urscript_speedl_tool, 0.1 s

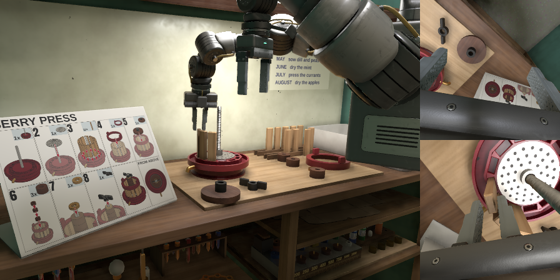R -35 188 1149, -4 100 9, 99 2 16, 21. L 107 37 813, 0 100 0, -54 0 -84, 110. Base. Camera 1169, 0 20 98, 100 -2 0

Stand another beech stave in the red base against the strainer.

speedl(in_tool([-0.030, -0.030, -0.076, 0.54, -0.13, 0.32]), a=5) # right
rq_move(181) # right
speedl(in_tool([0.000, 0.000, 0.000, 0.00, 0.00, 0.00]), a=5) # left
rq_move(0) # left
set_base([0.000, 0.000, 0.00])
